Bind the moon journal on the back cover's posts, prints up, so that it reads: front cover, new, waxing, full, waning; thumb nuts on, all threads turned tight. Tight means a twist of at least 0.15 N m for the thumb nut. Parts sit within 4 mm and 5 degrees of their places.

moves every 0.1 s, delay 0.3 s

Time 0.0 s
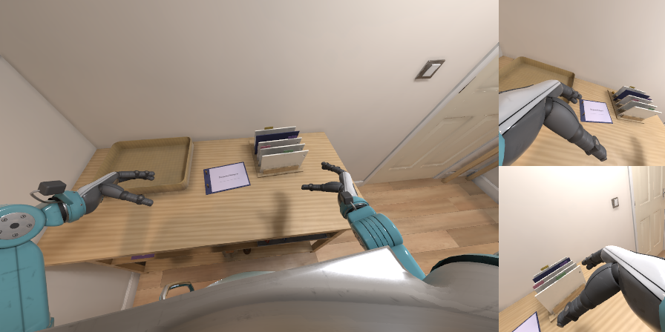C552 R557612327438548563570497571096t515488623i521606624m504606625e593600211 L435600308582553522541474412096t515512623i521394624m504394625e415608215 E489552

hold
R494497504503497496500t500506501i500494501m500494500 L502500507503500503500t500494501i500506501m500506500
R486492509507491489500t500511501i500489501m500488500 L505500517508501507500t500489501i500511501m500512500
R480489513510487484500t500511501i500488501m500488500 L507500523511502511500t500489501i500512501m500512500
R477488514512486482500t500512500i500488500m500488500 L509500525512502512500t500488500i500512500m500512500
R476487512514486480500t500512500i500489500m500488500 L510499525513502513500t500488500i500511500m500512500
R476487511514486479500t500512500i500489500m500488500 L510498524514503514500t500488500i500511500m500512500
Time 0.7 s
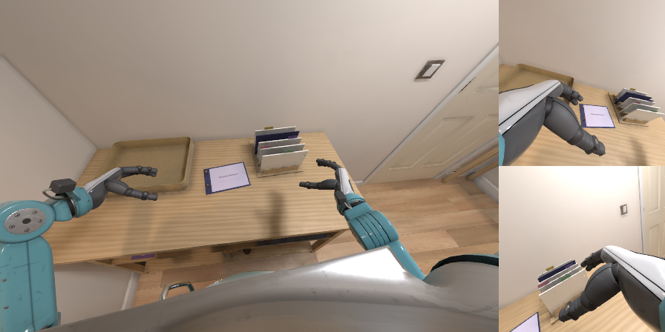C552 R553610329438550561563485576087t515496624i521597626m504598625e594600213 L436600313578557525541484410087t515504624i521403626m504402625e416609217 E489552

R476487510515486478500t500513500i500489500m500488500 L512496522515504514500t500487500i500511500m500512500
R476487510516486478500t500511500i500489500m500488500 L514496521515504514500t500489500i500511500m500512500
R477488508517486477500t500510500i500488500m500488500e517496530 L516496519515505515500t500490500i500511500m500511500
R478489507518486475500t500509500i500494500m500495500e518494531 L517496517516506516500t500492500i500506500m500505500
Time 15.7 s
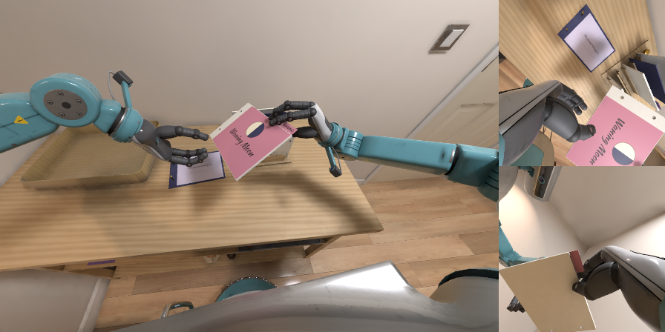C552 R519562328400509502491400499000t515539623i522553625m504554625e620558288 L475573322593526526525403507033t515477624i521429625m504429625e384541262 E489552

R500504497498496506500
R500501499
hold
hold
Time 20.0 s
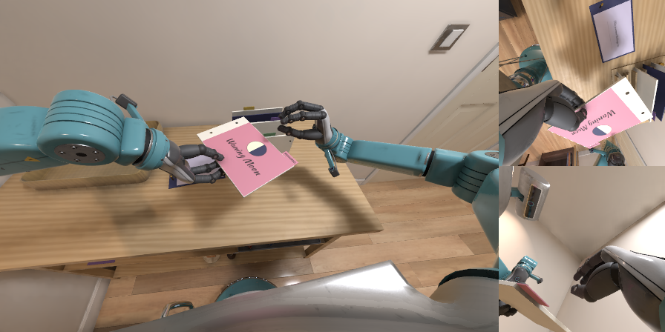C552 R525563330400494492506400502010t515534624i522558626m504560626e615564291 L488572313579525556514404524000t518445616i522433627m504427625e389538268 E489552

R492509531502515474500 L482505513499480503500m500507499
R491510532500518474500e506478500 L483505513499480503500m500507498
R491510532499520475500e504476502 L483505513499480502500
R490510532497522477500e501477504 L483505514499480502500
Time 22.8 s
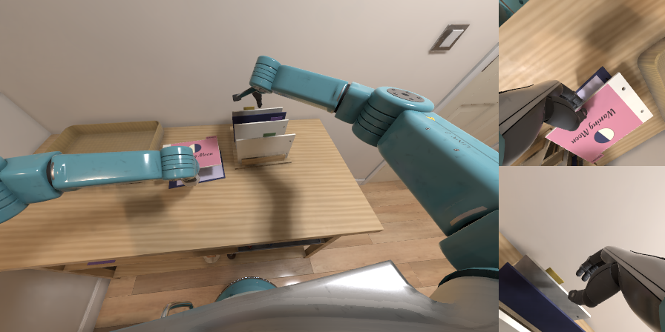C552 R512587398513594531485471595031t515524624i521570626m504570626e569549317 L453613341478535591493406535000t518444616i521433627m504431625e403554279 E489552

R499521503501500500500t500501500i500499500m500499500 L499513500503500494500
R499520503t500507498i500495499m500497499 L499513500503500494500
R500521502t499498501i500500501m500499501 L499513499503499494500
R501519502t500503500i500498500m500499500 L499513499503499494500
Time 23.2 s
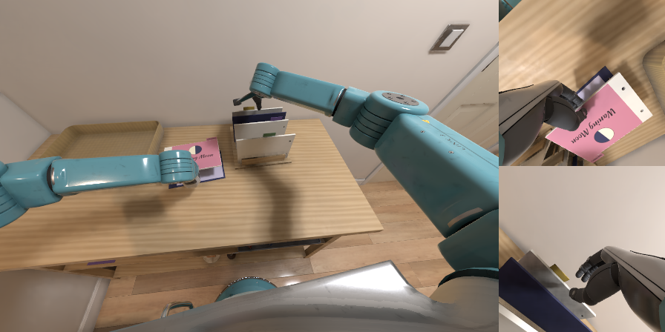C552 R512592399513594531485471595021t516530624i521565625m504567625e569551317 L452616340479535591488406533000t518444616i521433627m504431625e402555278 E489552

R500512501t501509497i500494498m500497499 L500510500
Rt500497501i500501500m500499500 L500507500
L501505500
R500500500t499489503 L501505500
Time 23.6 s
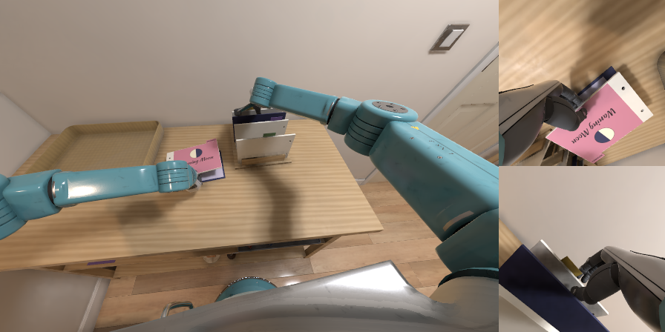C552 R512600400513594532485470594017t515533624i521563625m504566625e567555316 L452622340481533593480406529000t518444616i521433627m504431625e400560274 E489552

Rt499491501 L500503500
Rt500492501 L499502500
R500500499500500500500t500492501 L499501500
Rt500492501 L499502499
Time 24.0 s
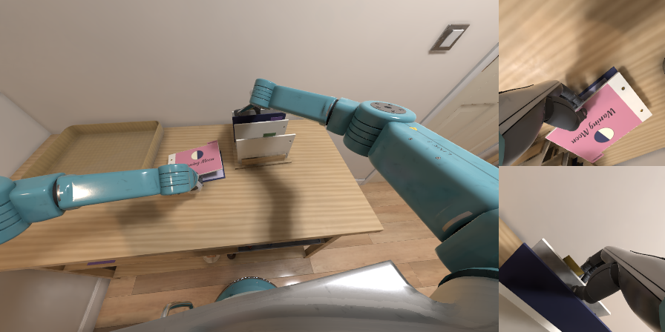C552 R512601401513594531485471594017t515532624i521564625m504565625e567555316 L452624340481533593480406529000t518444616i521433627m504431625e400562274 E489552

L500502498
L501502498
R500501498 L501501499
L500501500
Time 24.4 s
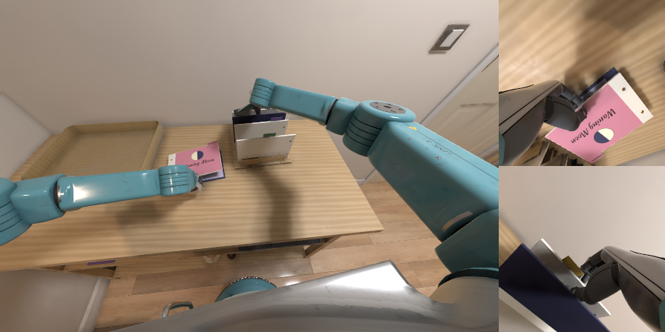C552 R512601401513594531485471595021t515529624i521564625m504565625e566555316 L452625340481533593480406529000t518444616i521433627m504431625e400562274 E489552

L500501501
hold
hold
hold
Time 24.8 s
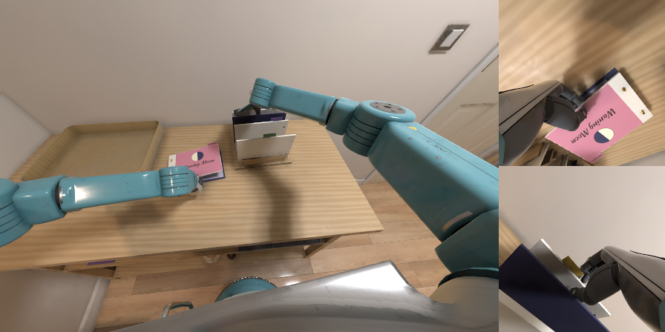C552 R512601401513594531485471594021t515528624i521564625m504565625e566555316 L452626340481533593480406529000t518444616i521433627m504431625e400563274 E489552

Rt500504500i500495500m500495500 L500501500495501499500i499511498m500496500e500493503
Rt500505500 L499502501490502497500m500494500
Rt500505500i500495500m500495500 L499502503488502497500m500494499
Rt500505500i500495500m500495500 L499503503487502497500t502489493i500513497
Rt500504500i500495500m500495500 L500503503487502497500m500501500
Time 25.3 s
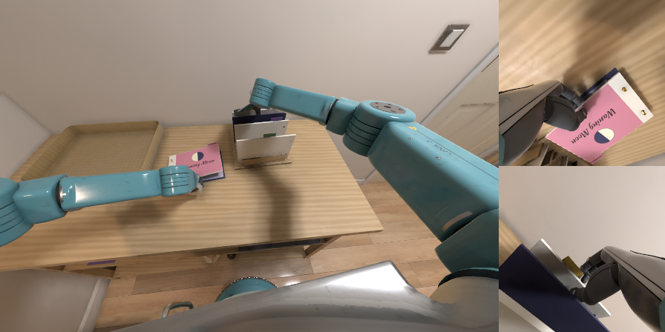C552 R512601401513594531485471595020t515529624i521564625m504564625e566555316 L452626340482535592480407532000t518444616i521432627m504430625e401562274 E489552

Rt500505500i500494500m500495500 L499503502487501497500m500504501
Rt500505500i500494500m500495500 L499503502487501497500
Rt500503500i500495500m500495500 L499503503487502497500
Rt501507497i500495497m500498498 L500502502m500503499
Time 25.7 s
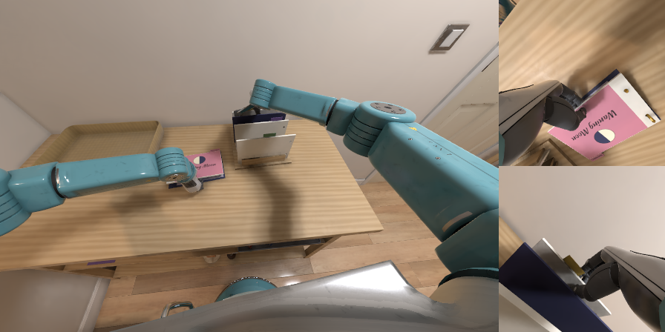C552 R512601400513594531485471594007t515535625i521557626m504557625e567555316 L452628341486553584477416549000t518443615i522432627m504426624e401558276 E489552

Rt502516494i499491495m500496497 L500502501497500499500m500504499
Rt502522490i499488493m501495496 Lt501492495i499515497m500505498
Rt502520492 L500501500i499509498m500506498
Rt502520492m501493497
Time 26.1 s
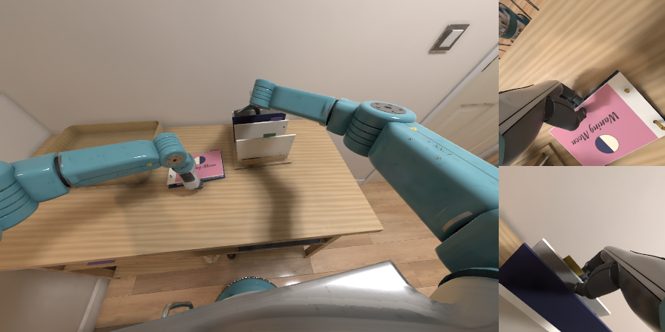C552 R512601400513594531485471594002t515536625i521553626m504554626e567555316 L452629342490566575475426562000t518443615i522430627m504427626e403557278 E489552

Ri498487495
R499498500
hold
hold
hold
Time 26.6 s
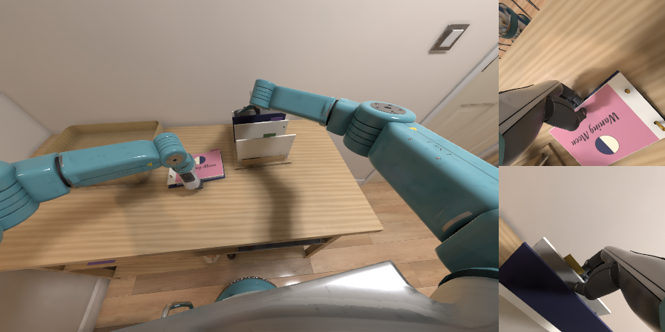C552 R512601400513594531485471594000t515539624i522553625m505554625e567555316 L452630342490566575474426562000t518443615i522430627m504428625e404557278 E489552

R500489499498500500500 Lt501496498i500505500m500501500
R500477497496500499500 L500500500499501500500t501500500i500501500m500501500
R500470496496500499500 Lt500501500i500499500m500499500
R501468496497500500500 L500500499500500500500t500502500i500499499m500498499
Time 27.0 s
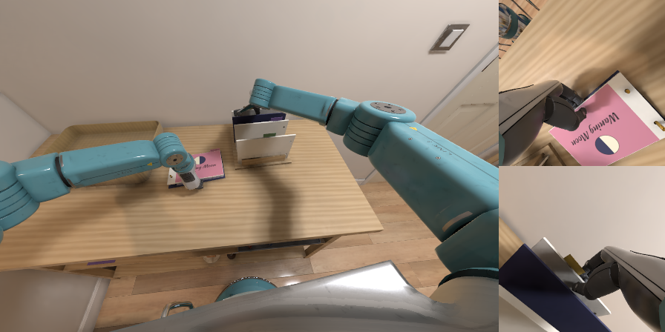C552 R512601400513594531485471594000t515539624i521553625m505554625e567555316 L452630342490566575474426562000t518443615i522430627m504428625e404557278 E489552

R501463496497500500500 L501500495t500502500i500498499m500497499
R501459495 L502500490t500503501i500497500m500497500
R500454494 L503500487t498519505i499495499m500493500
R501450493 L503500487t498524507i499498499
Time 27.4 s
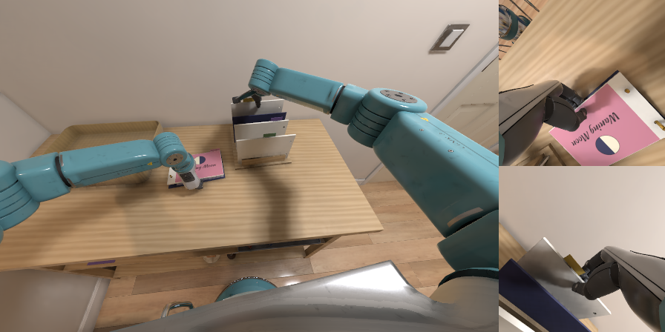C552 R512589399513595527485475596000t515539624i521553625m505554625e568549317 L452630341490566574475426563002t518444616i522428627m504427626e404557278 E489552

R501450492500498500500 L503498487t498524507i499499499e495496498
R501455491501495500500 L503494487t499516504i499502499
R502465488502490501500 L503485488t499510502i500503500m501497500
R503475485503485502500 L503476489500501500500m500501500
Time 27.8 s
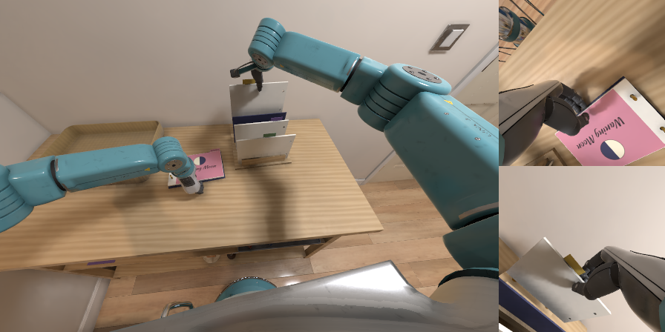C552 R512570396513596525485477596000t515539624i521553625m505554625e569539318 L453629337490566575475426562020t517459620i522425626m504422625e402557277 E489552

R503487482505480502500e534508494 L505474490502505499500i500502500m500504500
R503496480507476503500e541515490 L505475492504510499500t500502500m500505500
R503501477508474505500 L506478493505516499500m500505500
R504502475509473507500 L507480495506519498500m500505500
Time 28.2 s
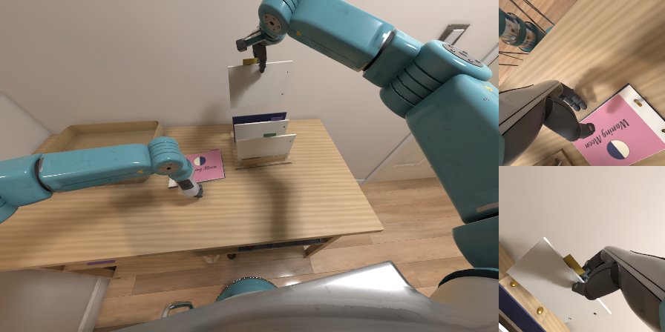C552 R513555391508595530472474592000t515539624i521553625m505554625e576533316 L455623331491566574475426563037t515475624i521428625m504419625e399554276 E489552

R505504472510474509500 L508481495507520498500m500505500
R505505471511475512500 L508480496507521498500m500504500
R505506469510475514500 L507480496507521498500
R504506470510476515500e536507473 L506480497507519498500
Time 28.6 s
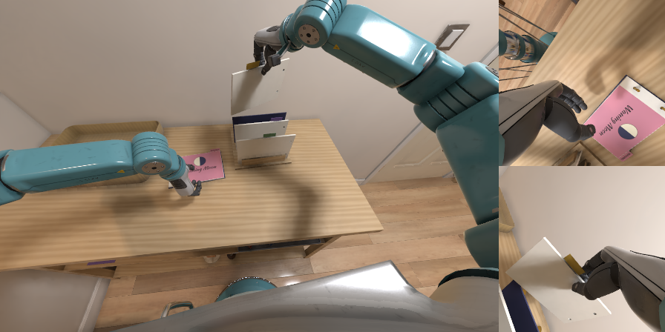C552 R513554382489591541443461572000t515539624i521553625m505554625e594540311 L458614329508561579486422561035t515477624i521429625m504425625e394549272 E489552

R501503479507483512500e524489482 L505485498505514499500
R501502490503492507500e512475491 L503492499503508499500
R499502494501495505500e506466495 L501496500502504499500
R497503493501495505500e501460497 L501496499501504499500e499501498
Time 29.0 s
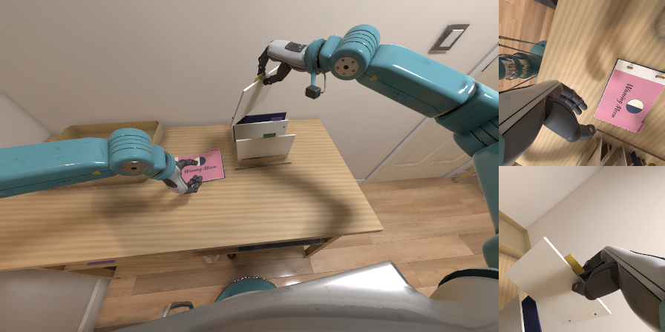C552 R514555369458579545431440541000t515539624i521553625m505554625e611546300 L462605327534551579502416554033t515477624i521429625m504429625e389546268 E489552

R502502495501496504500e498457496 L501496499501504500500e499495500
R506501496501497504500e498466495 L501496499501504500500
R505501495501497504500e498478496 L501495499501504500500
R502502494501496503500 L502495499501504499500
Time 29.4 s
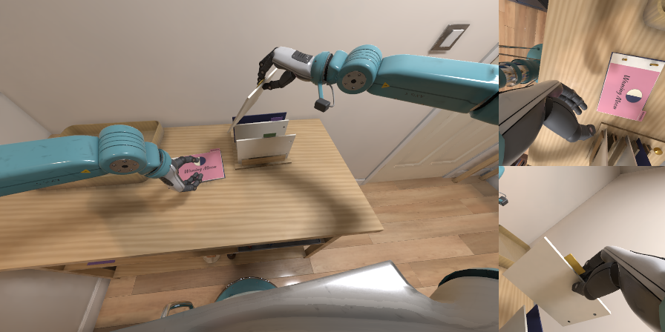C552 R513556365446573543434432531000t515539624i521553625m505554625e615533298 L463602326542548577505414551033t515477624i521429625m504429625e388545266 E489552

R501502495501496503500 L502496500502504499500
R501501494502496503500t503519493 L501495500502504500500
R502503488503492508500e505512499 L503491499503508500500
R503507479504486516500e507525499 L506483498505515499500e498497497
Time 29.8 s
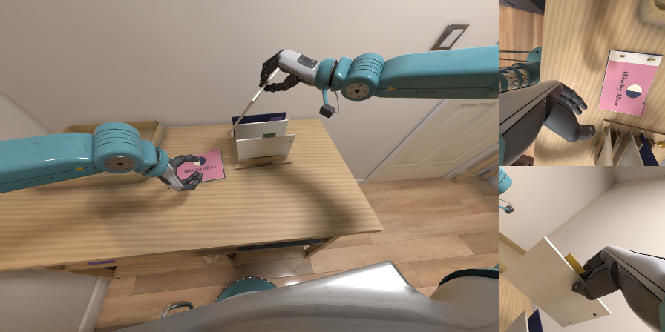C552 R515556363440568541436428527000t515539624i521553625m505554625e614522296 L464600326546547575508413549033t515477624i521429625m504429625e387543266 E489552

R504509474505482521500e506532501 L508478497507519498500e494494492
R504510473504481522500e501533504 L507477497507520497500e494492491
R504509474502482522500 L507476498507521497500
R503511476500484522500 L508477498507521498500
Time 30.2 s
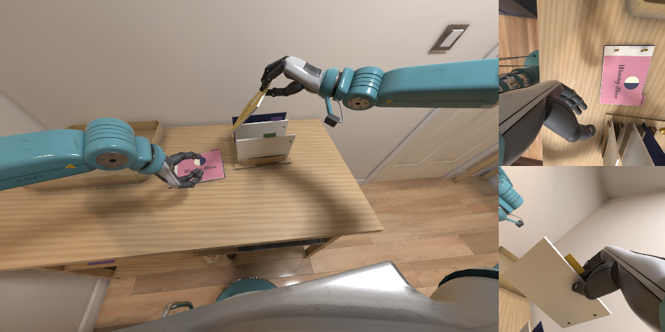C552 R515557358427558536444419516000t516539624i521553625m505554625e616526295 L466595325556543570514411543033t515477624i521429625m504429625e386542264 E489552

R502510479500486522500 L508477499508521498500
R502510479500486521500 L509477498508521498500
R501509481499488518500 L509476498507521498500
R501507484498489516500 L509476498507521498500
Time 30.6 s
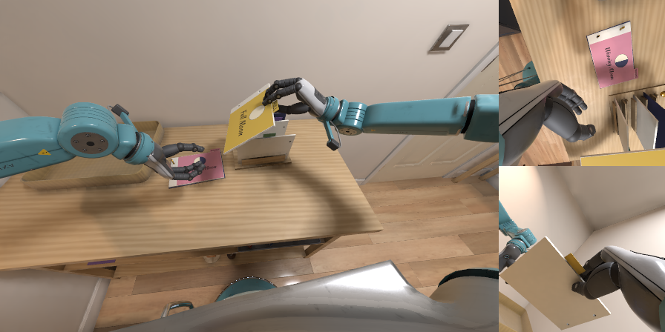C552 R516561346406530516470405502000t516539624i521553625m505554625e615539298 L470585324577534554522407528033t515477624i521429625m504429625e384539261 E489552

R500506487498491514500 L507483499506516498500
R500506488498493512500 L503493499
R499504492498495508500
hold
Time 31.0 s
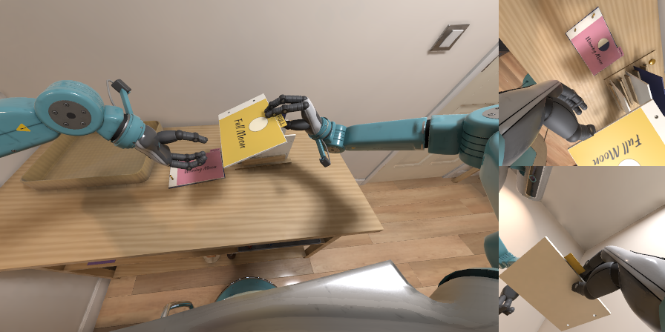C552 R517563337400504498496400500000t516539624i521553625m505554626e608549302 L474575322591527531525404511033t515477624i521429625m504429625e384538262 E489552

Ri499486494m500492496 L500500500
hold
Lt500501500i500499500m500499500
L506498502499500501500
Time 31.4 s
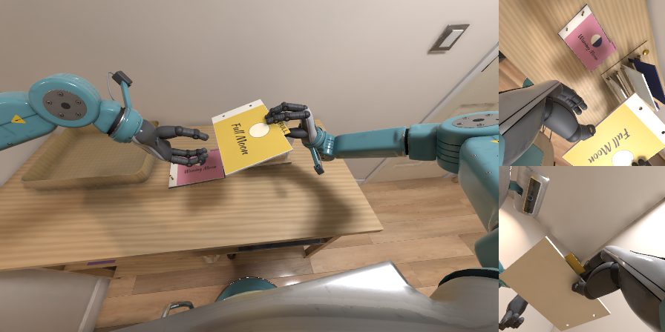C552 R517565334401492490508400502000t516539624i521553626m505554626e605553304 L475573322593526526525403507033t515477624i521429625m504429625e384539262 E489552

L516494505497500502500
R501500500 L522492506496500502500
R501500500500500501500 L521493505
L517495505
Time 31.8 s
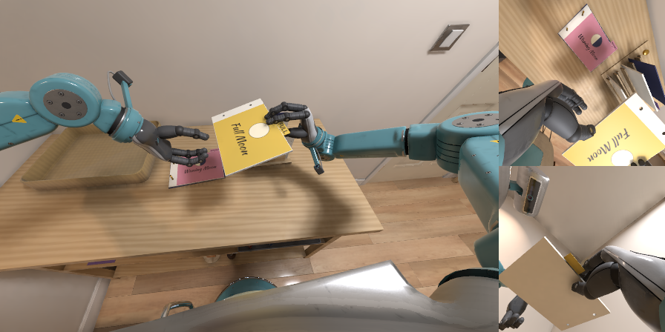C552 R517565334401492490508400502000t516539624i523553625m504554626e605553304 L476572322593526526525403507034t515478624i521428625m504428625e385538263 E489552

L515496504e511493511
Re499497502 L512497503
hold
hold
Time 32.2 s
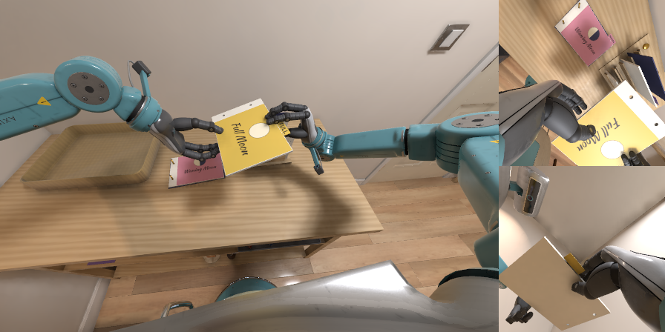C552 R517565334401491490509400502000t516539624i523553625m504554626e605553304 L484570324592529525527404511035t515478624i521428625m504428625e391536270 E489552

hold
L500500500t500501500i500501500m500501500
Lt501490501i500506501
Lt502482498
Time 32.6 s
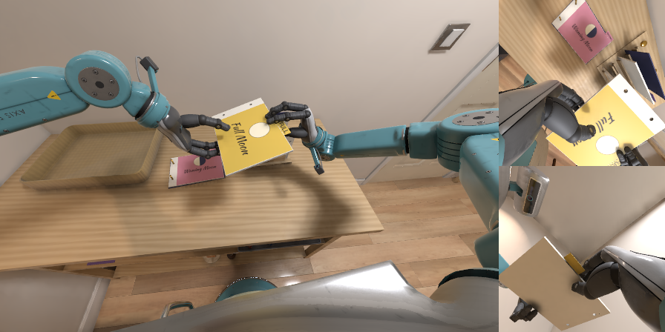C552 R517564333401491490509400502000t516539624i523553625m504554626e604552304 L488568325592529525527404511035t515478624i521428625m504428625e393534272 E489552

Lt503477494i500506500
Lt504476492i500508499
Lt504479491
Lt503484493
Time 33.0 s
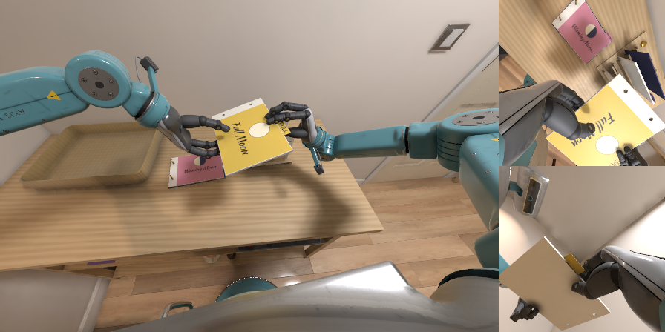C552 R517564333401491490509400502000t516539624i523553625m504554626e604552304 L488568325592529525527404511025t516471624i521432626m504429625e393534272 E489552

Lt503484492i500507499
Lt502483490
Lt502483489
Lt501484490i499510498
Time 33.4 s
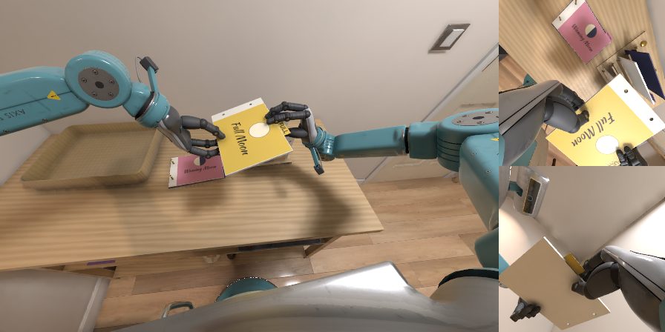C552 R517564333401491490509400502000t516539624i523553625m504554626e604552304 L488568325592528525527404511002t519449618i521435626m504429625e393534272 E489552

Rt504519492m500491495 Li499511498
Lt501487492
hold
Re503506496
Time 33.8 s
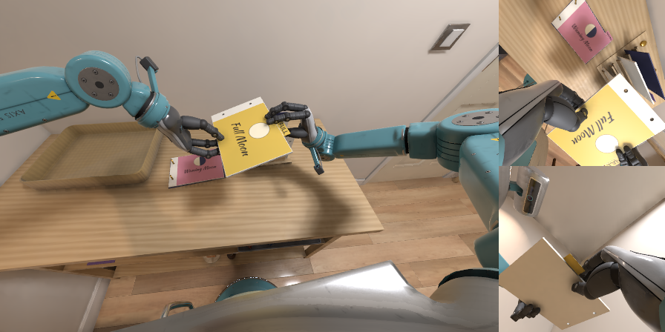C552 R517564333401491490509400502000t516539624i523552625m504555626e604552304 L488568325593528525526404511000t519445616i522433627m504429625e393534272 E489552

Re505513493
Re507515491
Re506515491
Re505515491
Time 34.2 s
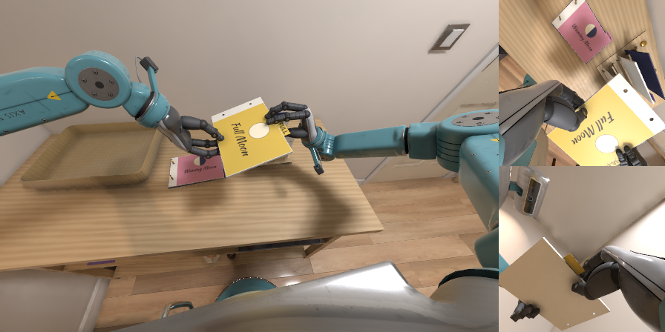C552 R517564333401491490509400502000t516538624i523552625m504554625e605553304 L488569325593528525526404511000t519444616i522432627m504429625e393534272 E489552

R500500500500500500500t503515495i498490496m501493497e504514492
Rt501505499i499497499m500498499e502509495
Rt500499500i500501500m500501500
Rt500499500i500501500
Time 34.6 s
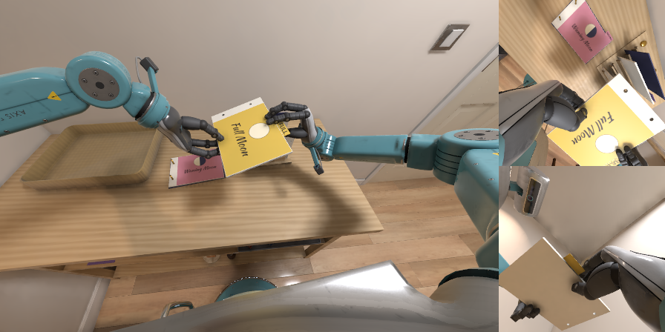C552 R517564334401491490508400502000t516538624i523552625m504554625e607560300 L488569325593528525526404511000t519444616i522432627m504429625e393534272 E489552

R502499500t500499500i500502500m500502500
R511497503t500499500i500503500m500502500
R520494506500501499500t500496499i500508500m500506499
R521494507501503495500t500489499i500513500m500511499
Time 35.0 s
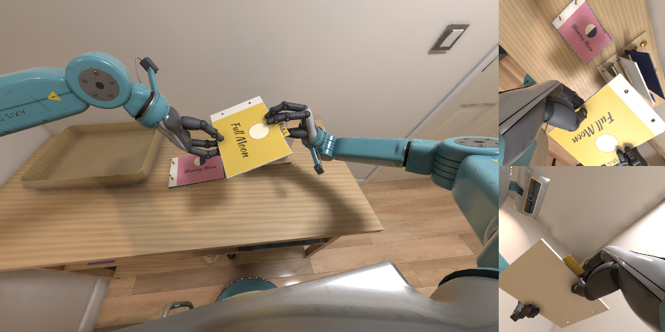C552 R517564334401491490508400502004t515536625i523553625m504556626e608562299 L488569325593528525526404511000t519444616i522432627m504428625e393534272 E489552

R517494507501505491500t500486499i499514500m500512500 L499500501500498500500
R511495508501507486500t500488499 L494504502500492500500m500503500
R505496508502510480500t500497500 L489507503499485500500m500505499
R499497508503513476500t500502500i499501500 L487509503499481500500m500506499
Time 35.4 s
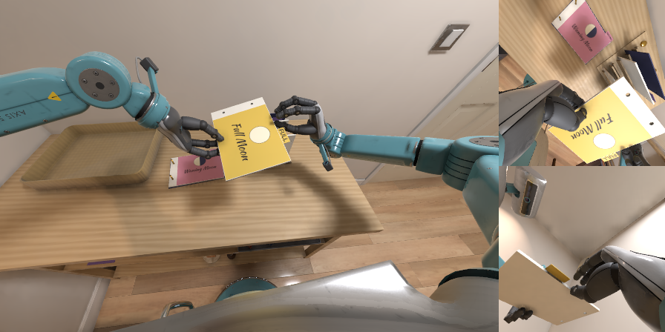C552 R522563335401493491507400502012t515532624i523558625m504559625e612559297 L488569325593528525526404511000t518444616i522432627m504428625e393534272 E489552

R496497508502515474500 L486509503499480500500m500507498
R495497508501518474500 L487509503499480501500m500507498
R494497508499520475500 L487509504499480501500
R493497508497522477500 L487509504499480500500
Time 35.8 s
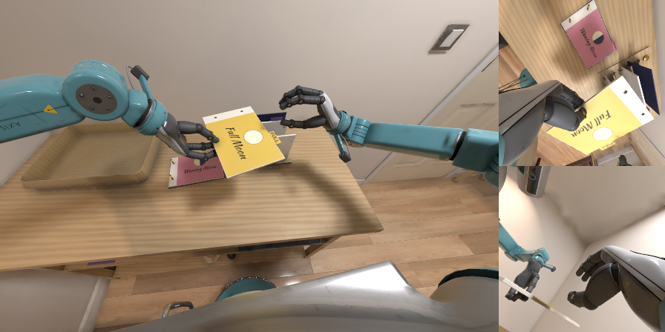C552 R526562340403521506479402500033t515521624i522570625m504570626e620551290 L484572327586529542524404516000t518443615i522432628m504428626e391533270 E489552

R493497508496523480500 L487510504499481500500
R493499507495523483500 L488509504499482500500
R493502506494521485500 L490507504499484500500
R493506506493521486500 L491508504499484500500
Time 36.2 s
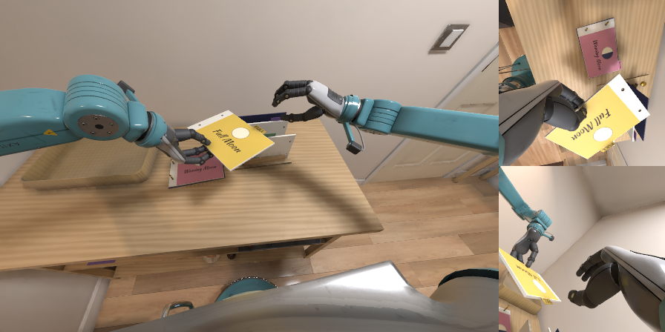C552 R524562344422554531447416512031t515523624i521570625m504570626e627543283 L477576329570530565519405524000t518443615i522432628m504430625e389533268 E489552

R493510509492525487500 L489509504499482501500e504501505
R493515511491528488500 L488510505499481501500e505500506
R493519511490529489500e468509536 L488509506500480500500
R493522510490528490500 L488509505499480500500
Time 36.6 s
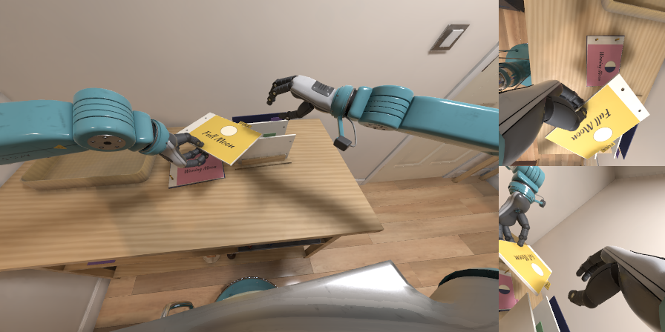C552 R522564348450573546437433538031t515523624i521570625m504570626e626546284 L472579332552531579512405529000t519443615i522432628m504430625e390534269 E489552

R493523510490527491500 L487509505499480501500
R493524509490526492500 L488510506499481501500
R494524509491524493500 L489511506499481500500
R495524509491521495500 L489512506500482500500
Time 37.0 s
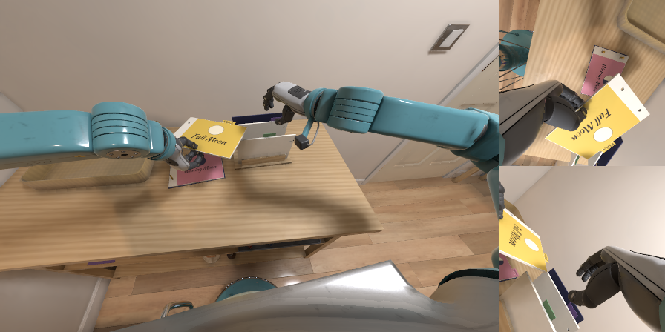C552 R520572352482586548449450570031t515523624i521570625m504570626e613550298 L466583334527533590504406533000t519443615i522432628m504430625e393535272 E489552

R496524507492519496500 L489516506500484500500
R497519505494515497500e474501511 L489522505499487500500
R498509503 L489527505499489500500
L491531504500492501500e505514503
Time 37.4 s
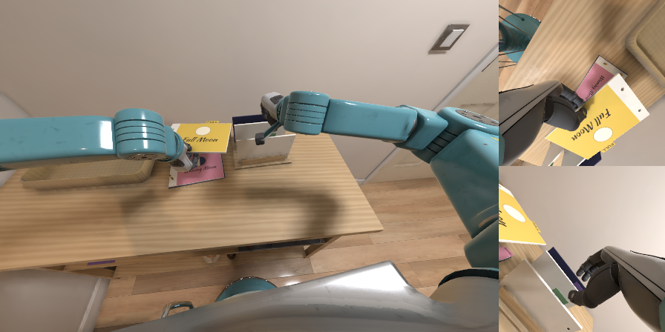C552 R519582356506592538474465590031t515523624i521570625m504570626e596555309 L460588337501534594495406534000t519443615i522432628m504430625e397538276 E489552

R500500500500500500500 L492533503500494501500e504515502
R500500500 L493531503500495500500e503516501
L495527502e503515500
L497520501500499500500
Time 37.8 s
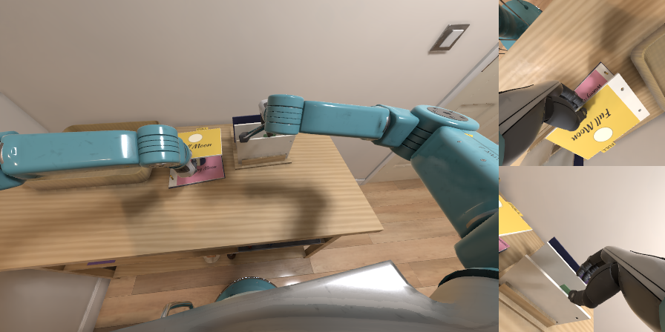C552 R519587357513594531485470594031t515523624i521570625m504570626e589555311 L455600339485535592490406534000t519443615i522432628m504430625e399544278 E489552

L499509500
hold
hold
hold
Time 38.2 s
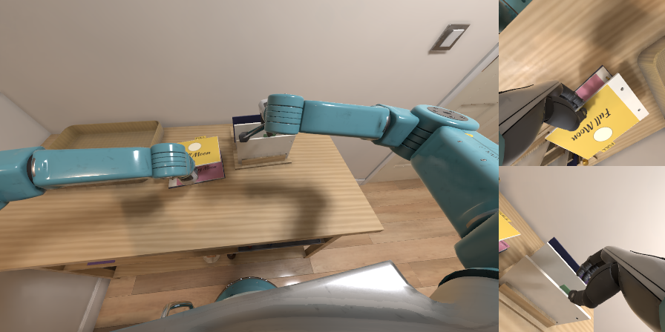C552 R518587357513594531485470594031t515523624i521570625m504570626e589555311 L452611340481535592489406534000t519443615i522432628m504430625e401550278 E489552

hold
hold
R501500499 L499499500
hold
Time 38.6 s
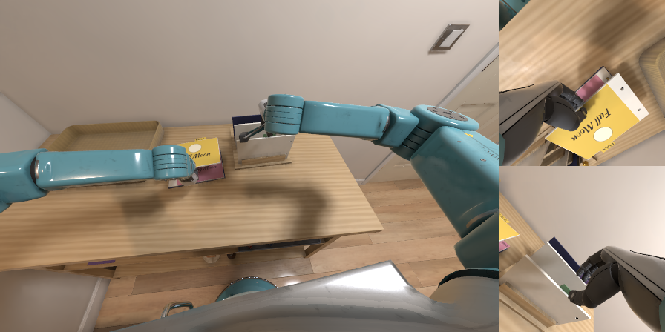C552 R518587357513594531485470594031t515523624i521570625m504570626e589555311 L452612340481535592489407534000t519443615i522432628m504430625e401551278 E489552

hold
hold
R499510501t500504501i500495500m500495500 L500505500502499498500
R499519501 L500511499504499496500
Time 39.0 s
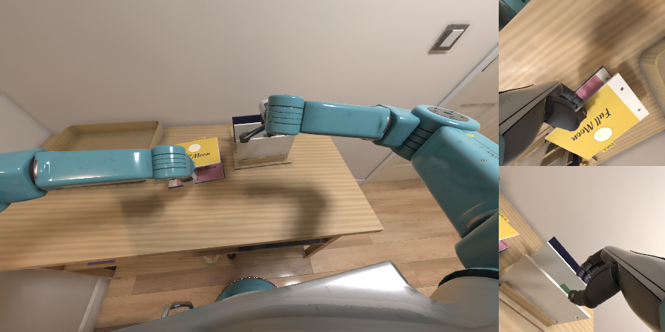C552 R519587357513594532485470594031t515523624i521570625m504570626e590555311 L452611340481535592489407534000t519443615i522432628m504430625e400550278 E489552

R499523502t500504500 L499514499505499495500
R499521502t500503499m500498499 L499514499505500495500
R500520502t500508498i500495499m500497499 L499514499504500495500
R500518502t500501500i500499500m500499500 L500513499504499495500
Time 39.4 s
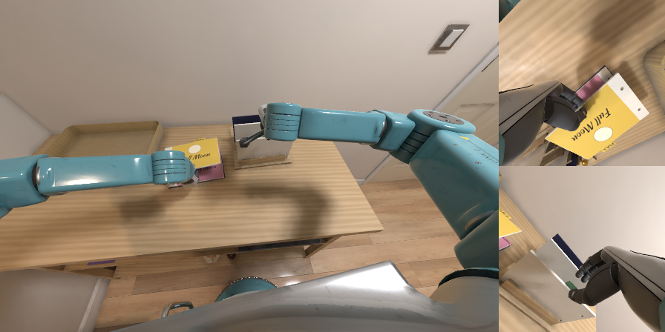C552 R519591357513594531485471594026t515526625i521566625m504567626e589557311 L452614340481533592486406531000t519443615i522432628m504430625e400553277 E489552

R500512502i500501500m500501500 L500510499
L500507499
R500500500m500501500 L500505500
L501505500
